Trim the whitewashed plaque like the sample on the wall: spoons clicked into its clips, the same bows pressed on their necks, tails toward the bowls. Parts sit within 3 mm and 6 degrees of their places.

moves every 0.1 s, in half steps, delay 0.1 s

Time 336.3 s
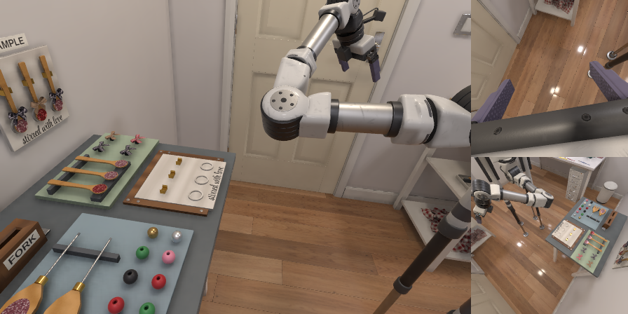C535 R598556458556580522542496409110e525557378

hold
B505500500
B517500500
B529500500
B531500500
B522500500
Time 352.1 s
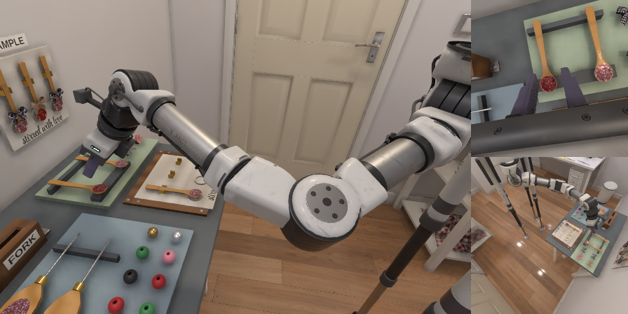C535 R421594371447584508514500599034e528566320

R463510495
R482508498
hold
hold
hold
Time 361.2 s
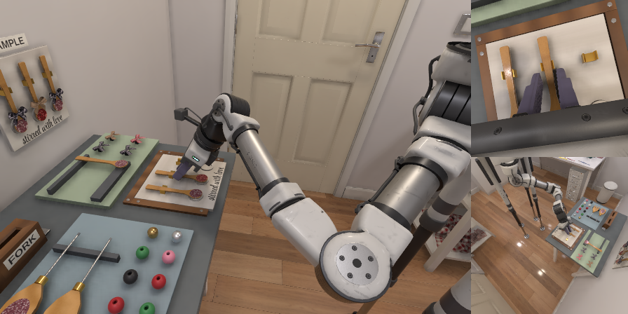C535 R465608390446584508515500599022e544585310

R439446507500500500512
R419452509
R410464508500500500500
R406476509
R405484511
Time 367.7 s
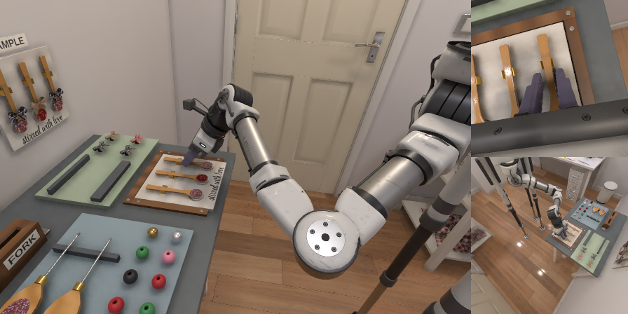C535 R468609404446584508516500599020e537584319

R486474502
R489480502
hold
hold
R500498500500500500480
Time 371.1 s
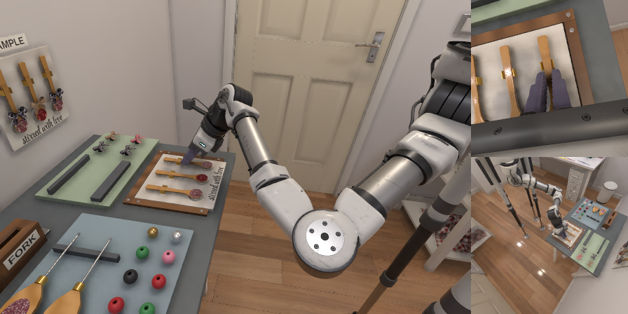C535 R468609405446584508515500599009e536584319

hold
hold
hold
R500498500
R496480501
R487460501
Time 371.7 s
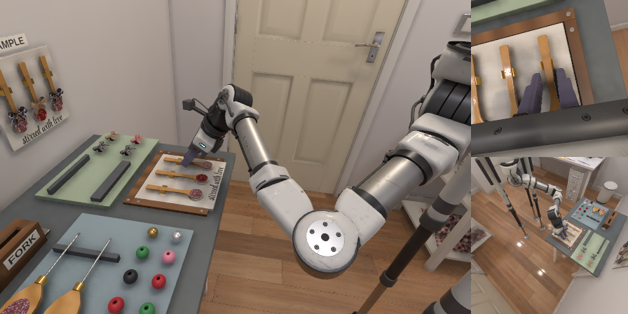C535 R468609404446584508515500599021e537584319

R462448505
R437446508499500499532
R416456511
R406470512
R400484515
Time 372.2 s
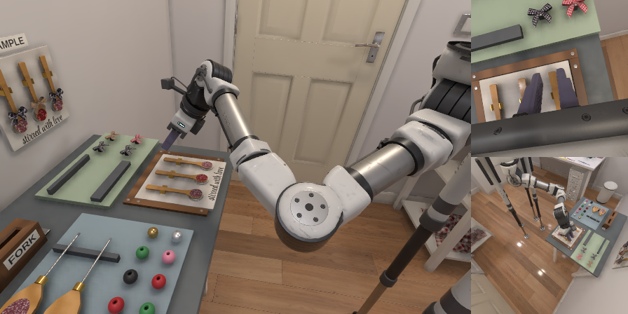C535 R453597407447584508515500599027e528575324

R400494515501498501500
R409502512
R420506510
R440512508
R462514505
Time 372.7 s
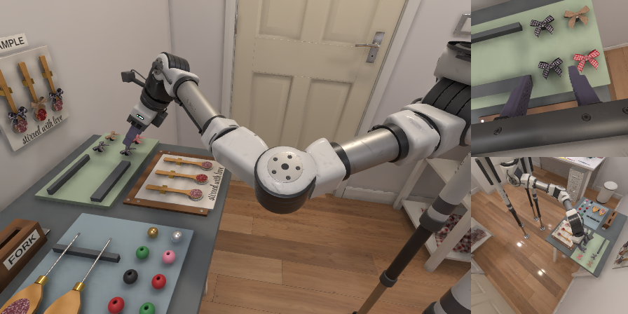C535 R430596410447584508514500599053e520567337

R482510500
R494504500
hold
hold
R497520503
R493538504
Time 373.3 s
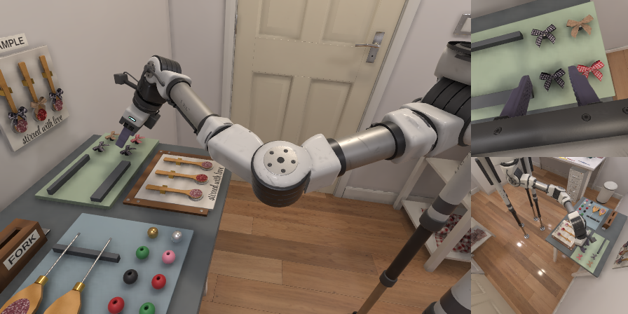C535 R427598411446584508514500599053e519567340

R491542505
R493530501
R497518500
R497510500
hold
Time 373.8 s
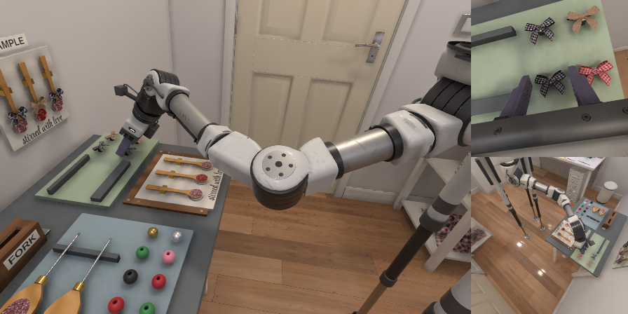C535 R425606411446584508514500599053e520570342

hold
R500500500500500500476
hold
hold
hold
hold
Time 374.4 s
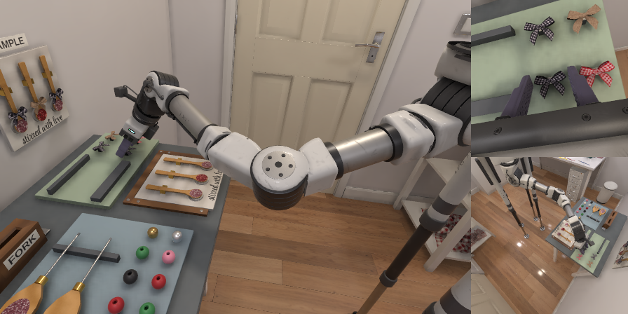C535 R425607411446584508514500599046e520570342

hold
hold
hold
hold
R509480495
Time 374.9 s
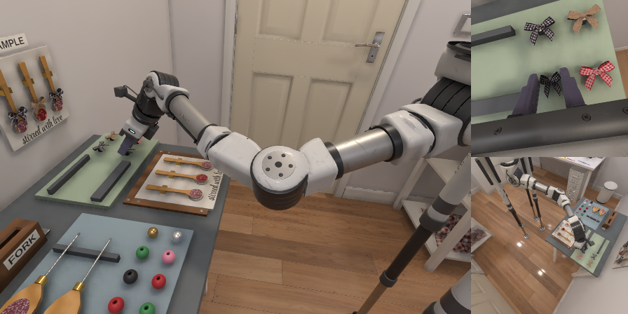C535 R425607411446584508514500599031e520570342

R521462484
R544454463
R567462445
R580472433
R584484429
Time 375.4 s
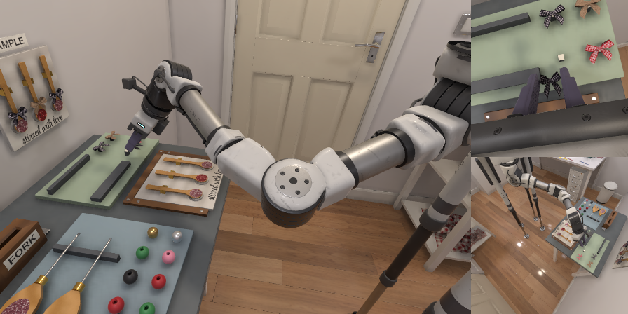C535 R438597401446584508514500599031e525571327

R586494428
R587500429
R587506429499500499500e570536431
R586514431
R578520437
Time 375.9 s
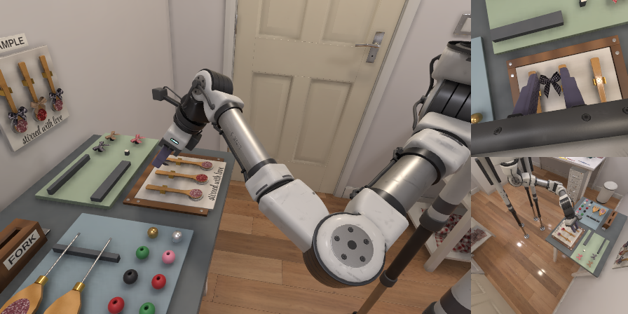C535 R458596384446584508515500599031e539577311

R567526445
R546528461
R527528479
R512518492
hold
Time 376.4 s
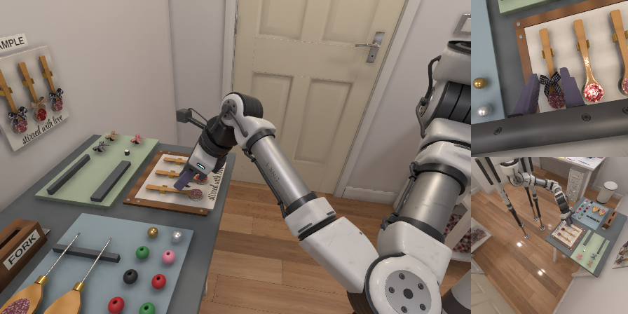C535 R471603373446584508515500599031e554585301

R500500500500500500500
hold
R500502500
R500514500
R500528500
R500528500
R500520500
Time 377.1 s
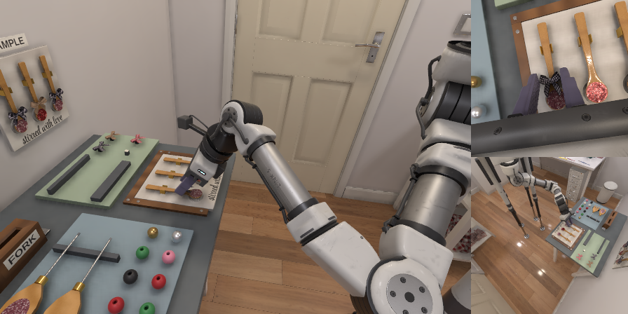C535 R471607373446584508515500599031e556586301

R500514500
R500510500500500500517
R500506500
hold
hold
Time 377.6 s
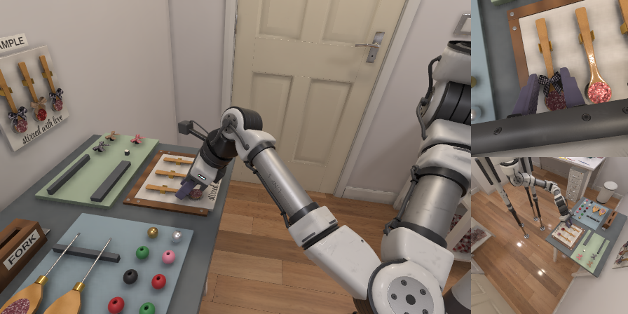C535 R471609373446583508515500599032e557588301

hold
hold
R501496501
R500480500
R498464504
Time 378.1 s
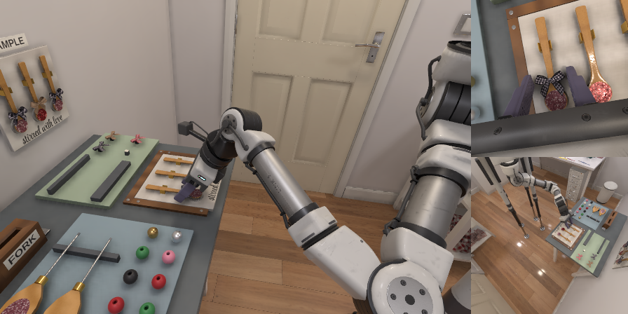C535 R471608373446584508515500599048e557588301

R501474528
R506494548
R505510538
R502514514
R500516500
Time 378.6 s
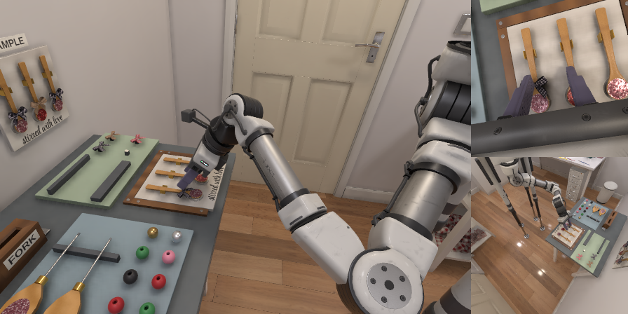C535 R471606381446584508515500599048e552586304

R499516499
R499514499
hold
hold
R499498499
R496480501
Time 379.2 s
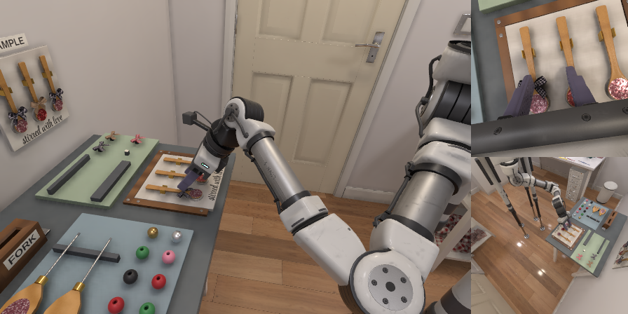C535 R472607380445583508515500599047e552587304

R479458513
R460448531501500499506
R438456551500500500500
R420470561
R413480568
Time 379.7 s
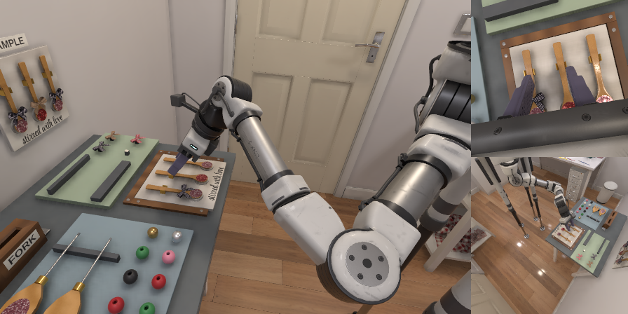C535 R464598386446584508514500599051e542580310

R410486570
R409492572
R409496569
R409498569
R409502569
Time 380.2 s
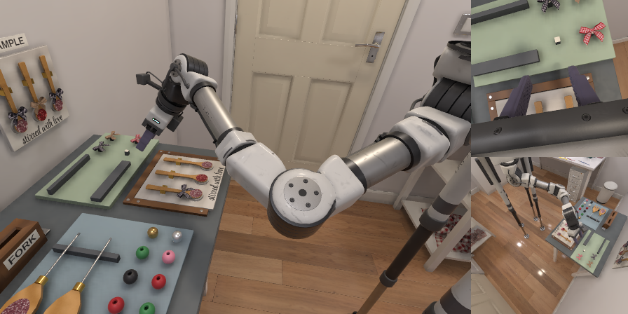C535 R440594405447584508514500599054e524570330

R409504572
R409506569
R417510564
R428512554501500501500
R445510541
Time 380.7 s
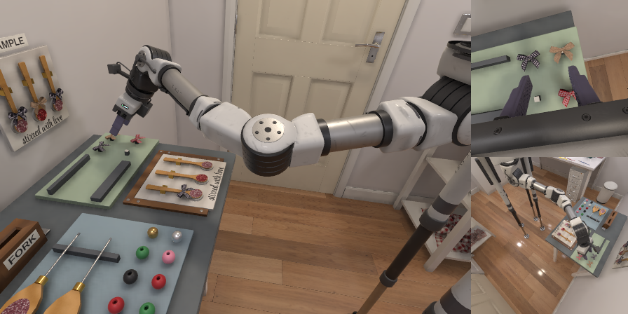C535 R417596423447584508514500599054e514561357

R463510525
R482508510
R494504503
hold
hold
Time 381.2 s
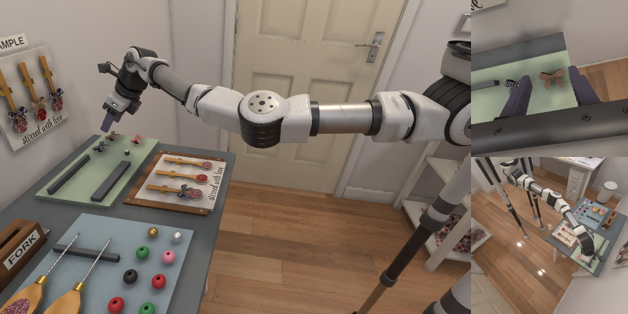C535 R409598429446584508514500599054e513557370

R494522500
R491540502
R490542504
R494530503
R496516501
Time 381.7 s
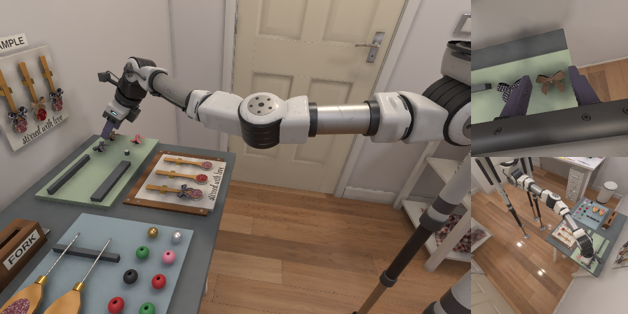C535 R408605430446584508514500599054e514559373

R497510500
hold
hold
R500500500500500500476
hold
hold
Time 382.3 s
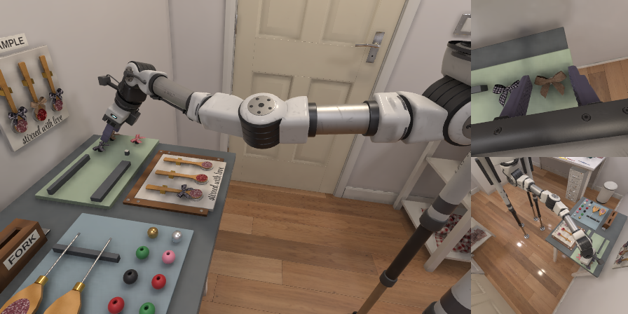C535 R407607430446584508514500599054e514560374

hold
hold
hold
hold
hold
